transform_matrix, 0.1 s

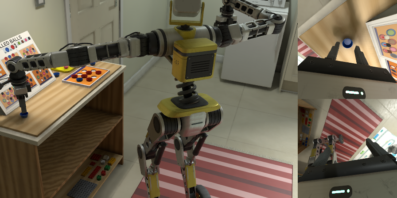R 279 -395 245, 0 0 -100, 0 -100 0, 110. L 132 744 63, 0 0 -100, 100 8 0, 47. Base. Camera -1310 759 851, 80 -35 -48, -38 -92 4
right matrix: 1.000 0.000 0.000 0.279 0.000 -1.000 0.001 -0.395 0.000 -0.001 -1.000 0.245; gripper: 0.110
left matrix: -0.078 0.997 0.002 0.132 0.997 0.078 -0.002 0.744 -0.002 0.002 -1.000 0.063; gripper: 0.047
base: 0.000 0.000 0.000

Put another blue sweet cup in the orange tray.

right matrix: 1.000 0.000 0.000 0.279 0.000 -1.000 0.000 -0.395 0.000 0.000 -1.000 0.244
left matrix: -0.077 0.997 0.000 0.132 0.997 0.077 0.001 0.746 0.001 0.000 -1.000 0.057
